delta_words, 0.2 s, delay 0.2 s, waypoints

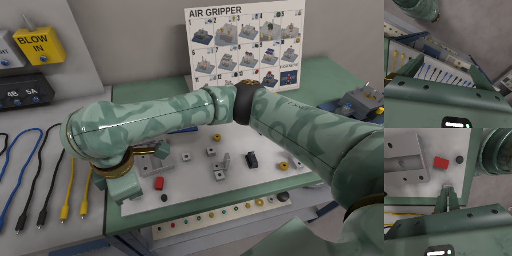R -135 417 177, 0 100 0, 46 0 -89, 7. L -447 194 -116, 0 100 0, -88 0 -48, 110. Base. Head -29 49. Camera 1317, 0 75 66, 100 0 0

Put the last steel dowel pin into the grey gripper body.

R up 8 tipaway 0 close 7 L right 0 B500500500
